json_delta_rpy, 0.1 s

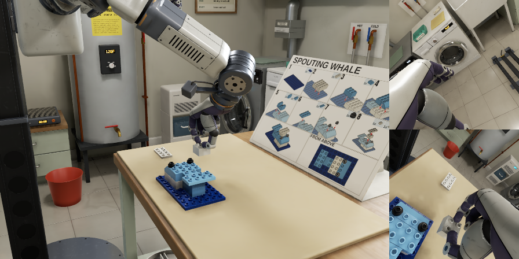R 303 -554 81, 0 2 -100, -5 100 2, 7, tips 18 31 106, 18 62 108, 7 44 64, -9 41 57, -21 41 52. L 561 255 399, 0 0 -100, -100 0 0, 96, tips 15 12 123, 21 -106 124, 4 -106 125, -13 -107 122, -28 -104 102. Base. Camera -79 -1262 390, 43 85 -31, 89 -45 0

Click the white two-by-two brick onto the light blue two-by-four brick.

{"right": {"position": {"x": -15.7, "y": -10.5, "z": 3.4}, "rotation": {"roll": 0.2, "pitch": 0.1, "yaw": -0.4}, "grip": 0.00, "little": {"little_x": -0.3, "little_y": 0.0, "little_z": 0.9}}}
